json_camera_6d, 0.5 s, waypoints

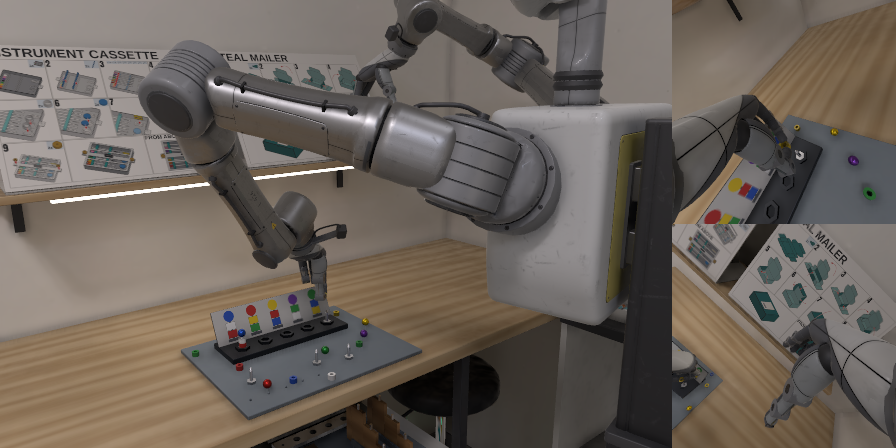R 85 -241 1219, 3 97 23, -73 -14 67, 104, tips 9 -10 133, 25 112 135, 7 113 135, -11 113 131. L -28 154 1165, 17 96 24, -2 24 -97, 1, tips 18 -38 122, 19 -63 124, 7 -48 70, -11 -46 62. Base. Camera 497, -2 -97 -23
{"right": {"position": [0.085, -0.241, 1.219], "rotation": [-0.687, 0.181, -0.703, -0.726, -0.137, 0.674], "gripper": 0.104, "thumb": [0.009, -0.010, 0.133], "index": [0.025, 0.112, 0.135], "middle": [0.007, 0.113, 0.135], "ring": [-0.011, 0.113, 0.131]}, "left": {"position": [-0.028, 0.154, 1.165], "rotation": [0.986, -0.158, -0.060, -0.020, 0.242, -0.970], "gripper": 0.001, "thumb": [0.018, -0.038, 0.122], "index": [0.019, -0.063, 0.124], "middle": [0.007, -0.048, 0.070], "ring": [-0.011, -0.046, 0.062]}, "base": [0.000, 0.000, 0.000]}

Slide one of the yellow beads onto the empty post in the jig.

{"right": {"position": [0.084, -0.240, 1.219], "rotation": [-0.687, 0.183, -0.703, -0.726, -0.138, 0.674], "gripper": 0.104, "thumb": [0.009, -0.010, 0.133], "index": [0.025, 0.112, 0.135], "middle": [0.007, 0.113, 0.135], "ring": [-0.011, 0.113, 0.131]}, "left": {"position": [-0.021, 0.176, 1.173], "rotation": [0.987, -0.160, -0.026, 0.014, 0.245, -0.969], "gripper": 0.000, "thumb": [0.018, -0.041, 0.121], "index": [0.019, -0.060, 0.123], "middle": [0.007, -0.048, 0.072], "ring": [-0.011, -0.045, 0.064]}, "base": [0.000, 0.000, 0.000]}
